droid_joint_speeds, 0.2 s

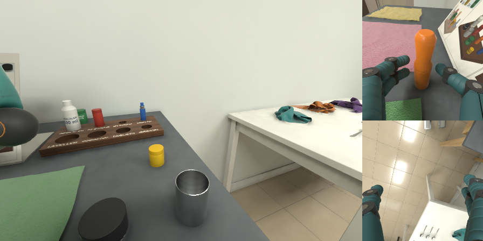R joints 105 66 -53 101 114 -115 -23, 394 -196 1211, 0 0 -100, 0 100 0, 126, tips 0 -75 146, 12 74 147, -12 74 147. L joints 63 106 -128 130 -107 92 107, -81 554 894, -84 41 -34, 43 90 1, 41, tips 0 30 145, 12 -29 147, -12 -29 147. Torso joints 483. Base. Head 46 21. Camera 173 67 1079, 65 67 -35, 72 -70 0

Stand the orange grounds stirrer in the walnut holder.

[0.00, 0.00, 0.00, 0.00, 0.00, 0.00, 0.00, 0.00, 0.000, 0.000, 0.000, 0.000, 0.000, 0.000, 0.000, 0.000, 0.000, 0.01, -0.05, 0.02, -0.01, 0.04, 0.01, 0.02, 0.72, 0.000, -0.016, 0.000, 0.000, 0.014, 0.000, 0.000, 0.012, 0.000, 0.000, 0.000, 0.000, 0.00, 0.00, 0.00]
